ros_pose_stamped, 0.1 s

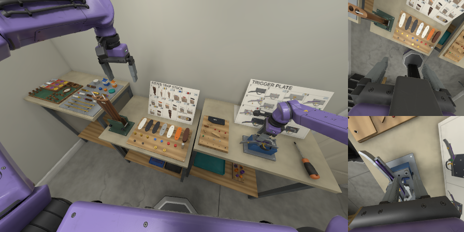R 505 -442 960, 0 0 -100, 93 -38 0, 37. L 545 263 1257, 0 0 -100, 0 -100 0, 94. Base. Camera 127 7 1528, 64 6 -77, 9 -100 0
right_pose: {position: {x: 0.5046, y: -0.4422, z: 0.9596}, orientation: {x: 0.830, y: 0.557, z: -0.002, w: 0.000}}
right_gripper: {position: 0.0375}
left_pose: {position: {x: 0.5451, y: 0.2627, z: 1.2567}, orientation: {x: -1.000, y: 0.000, z: 0.000, w: 0.000}}
left_gripper: {position: 0.0940}
base: {forward: 0.0000, left: 0.0000, turn_left: 0.000}

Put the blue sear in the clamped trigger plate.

right_pose: {position: {x: 0.5045, y: -0.4417, z: 0.9599}, orientation: {x: 0.830, y: 0.558, z: -0.002, w: 0.000}}
right_gripper: {position: 0.0389}
left_pose: {position: {x: 0.5450, y: 0.2628, z: 1.2568}, orientation: {x: -1.000, y: 0.000, z: 0.000, w: 0.000}}
